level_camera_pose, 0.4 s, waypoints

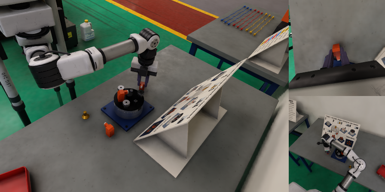R 59 577 654, 1 100 0, 98 0 -19, 21. Base. Camera 1467, 8 71 70, 99 -12 0
R515644414501600500598500481021 B500500500

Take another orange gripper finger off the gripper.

R515645414500600500598500481038
